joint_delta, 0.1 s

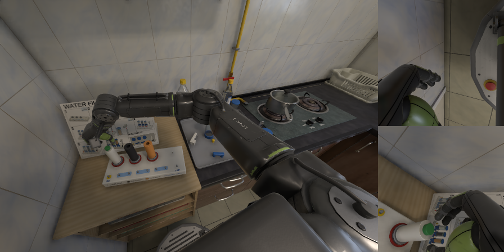R joints 87 3 -87 75 72 -55 4, 530 145 1023, 19 -8 -98, 37 93 0, 40, tips 15 20 125, 24 74 126, 6 75 126, -10 40 65, -21 39 59. L joints 23 28 -122 58 58 -36 103, 28 258 487, -76 -24 -61, -39 -59 71, 96, tips 15 12 123, 21 -106 124, 4 -106 125, -13 -107 122, -28 -104 102. Torso joints 472. Base. Head -25 45. Camera 97 -31 1443, 64 -30 -71, -42 -91 0

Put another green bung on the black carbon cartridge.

R499581513595511486501501t500500500m500500500r500500500l500500501 L500500500501499499501500 B500500500 E501500
